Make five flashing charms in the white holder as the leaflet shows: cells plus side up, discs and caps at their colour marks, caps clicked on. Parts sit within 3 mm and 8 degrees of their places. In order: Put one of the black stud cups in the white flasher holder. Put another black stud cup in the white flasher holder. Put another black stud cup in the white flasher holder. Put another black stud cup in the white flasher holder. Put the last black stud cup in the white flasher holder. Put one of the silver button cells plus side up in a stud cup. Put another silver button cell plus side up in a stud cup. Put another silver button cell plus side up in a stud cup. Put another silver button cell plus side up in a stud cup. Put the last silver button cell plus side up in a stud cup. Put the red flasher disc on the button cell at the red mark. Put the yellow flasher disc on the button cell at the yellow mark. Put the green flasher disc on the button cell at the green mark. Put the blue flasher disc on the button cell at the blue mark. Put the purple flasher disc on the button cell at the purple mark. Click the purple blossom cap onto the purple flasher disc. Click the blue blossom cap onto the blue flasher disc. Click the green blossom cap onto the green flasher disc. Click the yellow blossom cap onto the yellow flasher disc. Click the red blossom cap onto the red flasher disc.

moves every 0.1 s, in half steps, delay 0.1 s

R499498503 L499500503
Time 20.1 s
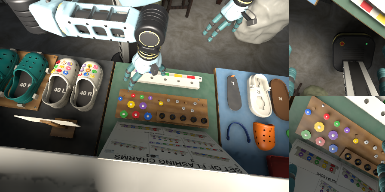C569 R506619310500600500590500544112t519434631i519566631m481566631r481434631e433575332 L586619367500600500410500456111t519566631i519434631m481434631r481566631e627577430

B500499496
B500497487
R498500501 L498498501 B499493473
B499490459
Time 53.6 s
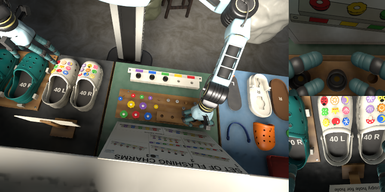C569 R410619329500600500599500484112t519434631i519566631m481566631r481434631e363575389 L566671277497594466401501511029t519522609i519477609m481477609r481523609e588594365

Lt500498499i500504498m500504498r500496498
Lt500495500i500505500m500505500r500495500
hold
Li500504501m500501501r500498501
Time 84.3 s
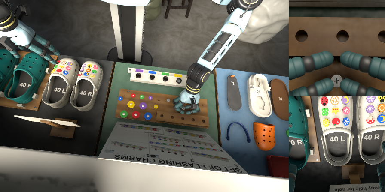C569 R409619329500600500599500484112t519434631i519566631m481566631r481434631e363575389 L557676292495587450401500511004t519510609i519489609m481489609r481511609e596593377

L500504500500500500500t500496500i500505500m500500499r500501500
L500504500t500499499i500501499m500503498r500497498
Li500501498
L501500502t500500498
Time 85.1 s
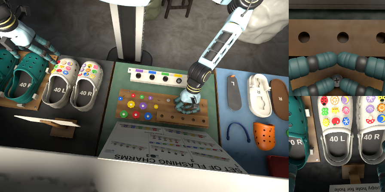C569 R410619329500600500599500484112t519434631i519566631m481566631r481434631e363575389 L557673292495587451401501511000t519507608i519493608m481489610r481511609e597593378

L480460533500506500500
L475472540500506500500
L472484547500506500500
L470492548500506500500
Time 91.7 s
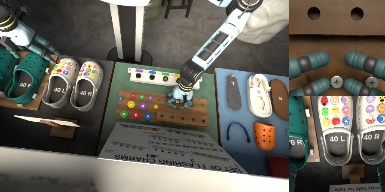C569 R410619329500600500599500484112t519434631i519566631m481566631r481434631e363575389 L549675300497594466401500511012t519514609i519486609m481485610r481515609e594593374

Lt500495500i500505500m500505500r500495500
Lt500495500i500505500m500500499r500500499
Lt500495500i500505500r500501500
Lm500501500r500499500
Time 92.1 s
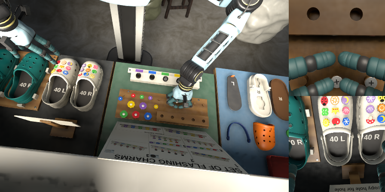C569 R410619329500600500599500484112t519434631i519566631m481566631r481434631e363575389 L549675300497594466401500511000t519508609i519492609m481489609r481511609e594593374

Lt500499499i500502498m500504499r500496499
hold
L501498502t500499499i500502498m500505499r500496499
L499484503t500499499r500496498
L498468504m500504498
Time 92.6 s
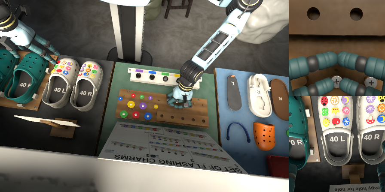C569 R410619329500600500599500484112t519434631i519566631m481566631r481434631e363575389 L549675300497594466401500511000t519507609i519493609m481489609r481511609e594593374

L488458512500502500500t500499499
L478460522500504500500
L468470533500506500500
L463482539500506500500
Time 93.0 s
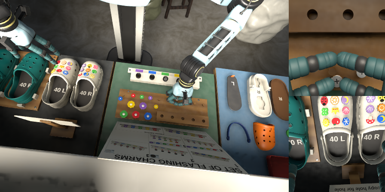C569 R410619329500600500599500484112t519434631i519566631m481566631r481434631e363575389 L547668302496594466401500512000t519506609i519493609m481490610r481511610e595592376

L461490540500506500500
L459496541500506500500
L459498541500506500500
L459498541500506500500
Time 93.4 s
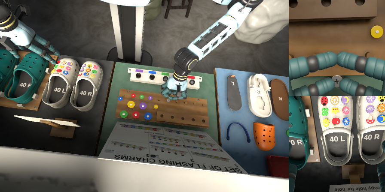C569 R410619329500600500599500484112t519434631i519566631m481566631r481434631e363575389 L540667308495594466401501516000t519506609i519493609m481490610r481511610e596592377

L459498541501506502500
L460498542501506502500
L460500542
L460500542500506500500
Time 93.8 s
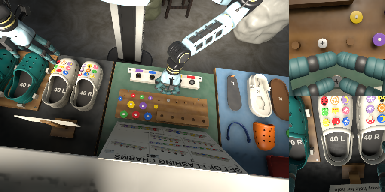C569 R410619329500600500599500484112t519434631i519566631m481566631r481434631e363575389 L533667315494594467402500519000t519506609i519493609m481490610r481511610e596592377

L459500541500506500500
L459498541500506500500
L459498541500506500500e489498481
L460500542500506500500
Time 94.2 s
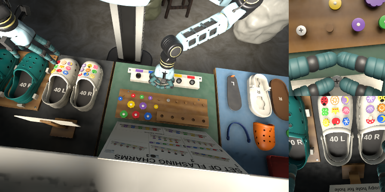C569 R410619329500600500599500484112t519434631i519566631m481566631r481434631e363575389 L527667321493594467402501522000t519506609i519493609m481490610r481511610e595593375

L460500542500506500500
L462502541503506501500
L468506536
L474512527500504500500
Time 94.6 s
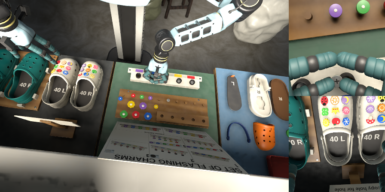C569 R409619329500600500599500484112t519434631i519566631m481566631r481434631e363575389 L520667329492594467403500525000t519506609i519493609m481490610r481511610e593593372

L484510516
hold
hold
hold
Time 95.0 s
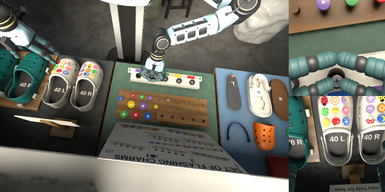C569 R409619329500600500599500484112t519434631i519566631m481566631r481434631e363575389 L517668331492594467404501527000t519506609i519493609m481490610r481511610e592594370

hold
hold
L501500502
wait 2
L502506503
L502508503
L502508503
hold
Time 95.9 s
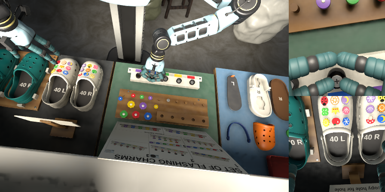C569 R409619329500600500599500484112t519434631i519566631m481566631r481434631e363575389 L517669332491594467404500527000t519506609i519493609m481490610r481511610e592594370

hold
hold
Lt500500499i500501499m500503498r500496498
L501498502t500504500i500497500m500499499r500500499
Lt500508500i500492500m500495499r500504499
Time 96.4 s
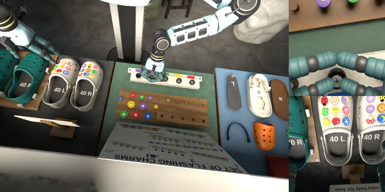C569 R409619329500600500599500484112t519434631i519566631m481566631r481434631e363575389 L517670332491594467404501527000t519507608i519493608m481489610r481511610e592595370

Lt500509501i500491501m500494500r500506500
L498498501m500495500r500505500
hold
hold
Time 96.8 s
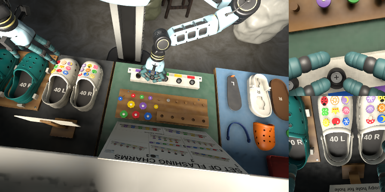C569 R410619329500600500599500484112t519434631i519566631m481566631r481434631e363575389 L517670332491594467404501527015t519516609i519485609m481484609r481516609e592594370

L501486502
L506474494
L527474463500496500500
L549484431500490500500
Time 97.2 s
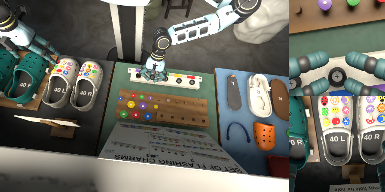C569 R409619329500600500599500484112t519434631i519566631m481566631r481434631e363575389 L518667331491594467404501527016t519517609i519484609m481483609r481516609e592594371

L566494404500486500500
L575498395500484500500
L575502392500484500500
L572508399500484500500
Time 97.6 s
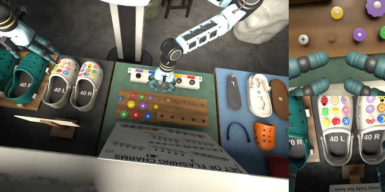C569 R410619329500600500599500484112t519434631i519566631m481566631r481434631e363575389 L529666315494594467402500519016t519517609i519484609m481483609r481516609e594592373

L556520422498488501500
L536530451497490499500
L517526478
hold
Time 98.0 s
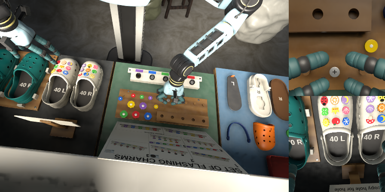C569 R410619329500600500599500484112t519434631i519566631m481566631r481434631e363575389 L537669303495594467401500513016t519517609i519484609m481483609r481516609e593593371

hold
L499500503
hold
hold
L498506501
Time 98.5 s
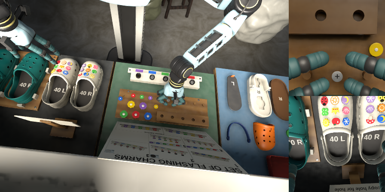C569 R410619329500600500599500484112t519434631i519566631m481566631r481434631e363575389 L538671302497594466401500511016t519517609i519484609m481483609r481516609e592593370

L498512501
L498518501
L500518500e495498491
L500512500
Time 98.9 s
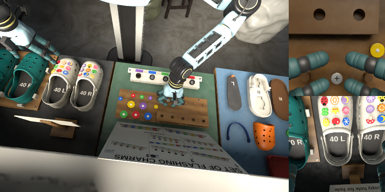C569 R410619329500600500599500484112t519434631i519566631m481566631r481434631e363575389 L538673301497594466401500511016t519517609i519484609m481483609r481516609e592594370

hold
L499500503
hold
hold
hold
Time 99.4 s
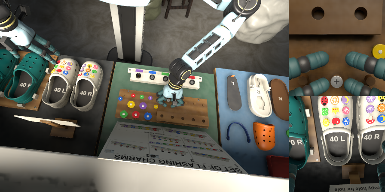C569 R410619329500600500599500484112t519434631i519566631m481566631r481434631e363575389 L538675301497594466401500511016t519517609i519484609m481483609r481516609e591594369

L500500500t500495500i500505500m500505500r500495500
L500502500
Lt500495500i500505500m500505500r500495500
Lt500495500i500505500m500505500r500495500
Lt500495500i500505500m500500499r500500499
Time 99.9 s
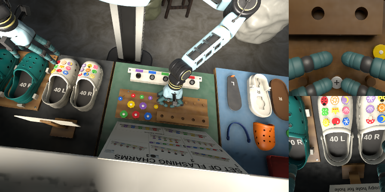C569 R410619329500600500599500484112t519434631i519566631m481566631r481434631e363575389 L538675301497594466401500511007t519512609i519488609m481487609r481512609e591594369

Lt500495500i500505500r500501500
Lt500500499i500501499m500502499r500498499
Lt500500499i500501498m500504499r500496499
Lm500504499
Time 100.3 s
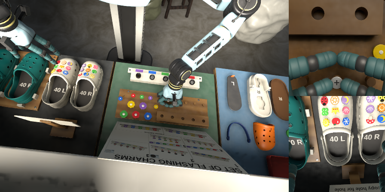C569 R410619329500600500599500484112t519434631i519566631m481566631r481434631e363575389 L538675301497594466401500511000t519507609i519492609m481488609r481512609e591594369

L499496503r500497499
L499484503i500501499
L498468504
L488458512
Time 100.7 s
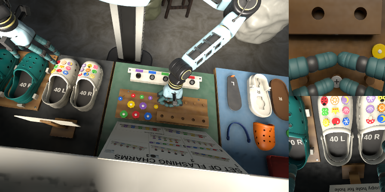C569 R410619329500600500599500484112t519434631i519566631m481566631r481434631e363575389 L538674301497594466401500511000t519507609i519493608m481489609r481511609e591594369

L477460521
L466472529r500497498
L461482533
L456490536
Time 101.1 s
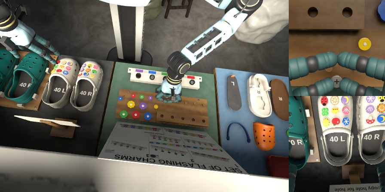C569 R410619329500600500599500484112t519434631i519566631m481566631r481434631e363575389 L534668305497594466401500511000t519507609i519493608m481489609r481511609e592592370

L457494537
L458498539m500503498
L458500539
L458500539
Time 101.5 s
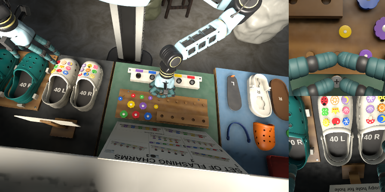C569 R410619329500600500599500484112t519434631i519566631m481566631r481434631e363575389 L527667311497594466401501511000t519507609i519493608m481489609r481511609e591592369

L457500537
L457498537
L457498537
L458498539
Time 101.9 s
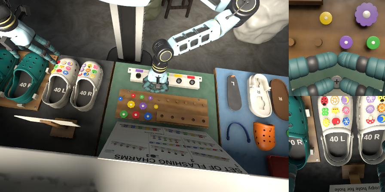C569 R410619329500600500599500484112t519434631i519566631m481566631r481434631e363575389 L520667316497594466401501511000t519507609i519493608m481489609r481511609e589593366

L458500539
L458500539e476504475
L457500537e475502473
L457498537e472502473
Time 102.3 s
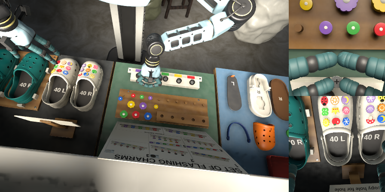C569 R409619329500600500599500484112t519434631i519566631m481566631r481434631e363575389 L512667323497594466401501511000t519507609i519493608m481489609r481511609e586595362

L457500537
L458500539
L459502536
L466506532
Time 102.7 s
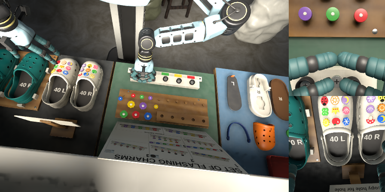C569 R409619329500600500599500484112t519434631i519566631m481566631r481434631e363575389 L505667329497594466401501511000t519507609i519493608m481489609r481511609e581595358

L473512525
L484510516
hold
hold
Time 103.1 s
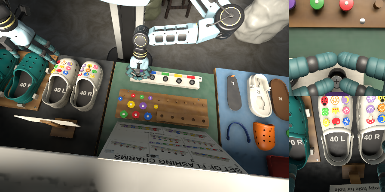C569 R409619329500600500599500484112t519434631i519566631m481566631r481434631e363575389 L500669333497594466401501511000t519507609i519493608m481489609r481511609e576598355

hold
L501504502
L501506502
L501506502
hold
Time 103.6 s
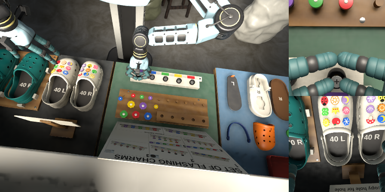C569 R409619329500600500599500484112t519434631i519566631m481566631r481434631e363575389 L500669333497594466401500511000t519507609i519493608m481489609r481511609e576598355

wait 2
L501498502i500500499m500502499r500498499
L501496502t500504500i500496500m500499499r500501499
Lt500508501i500492501m500496500r500504500
Lt500508500i500491501m500494500r500506500
Lt500505500
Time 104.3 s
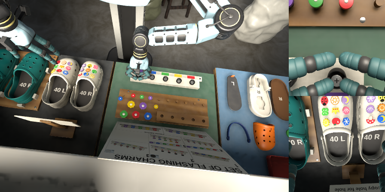C569 R409619329500600500599500484112t519434631i519566631m481566631r481434631e363575389 L501669333497594466401500511005t519511609i519490608m481488609r481512609e576598355

hold
Lm500499500r500501500
L500498500t500504500i500497500m500497500r500503500
L500486500
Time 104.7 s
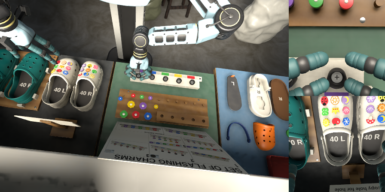C569 R409619329500600500599500484112t519434631i519566631m481566631r481434631e363575389 L501669333497594466401500511016t519516609i519483609m481483609r481517609e576598355

L499476494
L493478469
L486488441
L480496419
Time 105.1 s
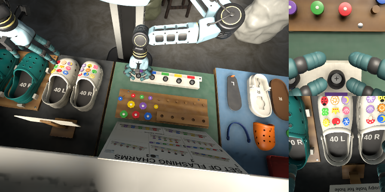C569 R409619329500600500599500484112t519434631i519566631m481566631r481434631e363575389 L500666332497594466401500511023t519520609i519481609m481481609r481519609e576597354

L480498412
L479500410e465494477
L481506414e463498478
L484516430e465504481
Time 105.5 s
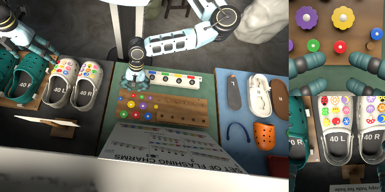C569 R409619329500600500599500484112t519434631i519566631m481566631r481434631e363575389 L496667315497594467401501511023t519520609i519481609m481481609r481519609e571596351

L489524451e474510488
L494522474
L498512489
hold
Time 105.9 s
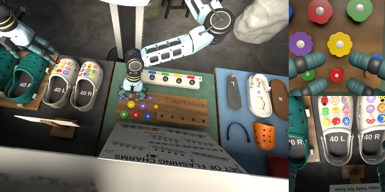C569 R409619329500600500599500484112t519434631i519566631m481566631r481434631e363575389 L494670307497594467401501511023t519520609i519481609m481481609r481519609e566597348

hold
L502506503
L501514502
L501520502
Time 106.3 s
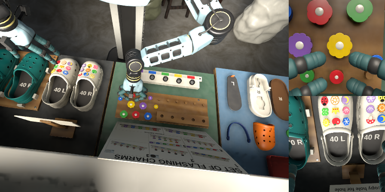C569 R409619329500600500599500484112t519434631i519566631m481566631r481434631e363575389 L494671307497594466401500511023t519520609i519481609m481481609r481519609e566597348

L501520502
hold
L501506502
hold
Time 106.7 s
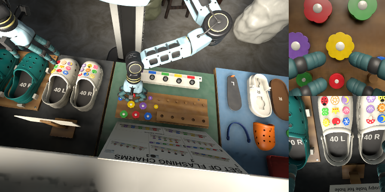C569 R409619329500600500599500484112t519434631i519566631m481566631r481434631e363575389 L494674307497594466401500511023t519520609i519481609m481481609r481519609e566599348

hold
hold
L501500502t500495500i500505500m500505500r500495500
hold
Lt500495500i500505500m500505500r500495500
